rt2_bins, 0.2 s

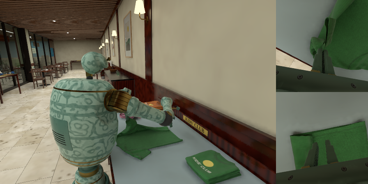R 616 -264 84, 20 -6 -98, -55 -83 -6, 18. L 405 13 155, 0 0 -100, -29 -96 0, 2. Base. Camera -514 -793 659, 78 58 -23, 59 -80 -3

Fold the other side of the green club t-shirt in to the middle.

0 128 128 128 128 128 128 212 135 135 128 128 128 127 251 122 120 129
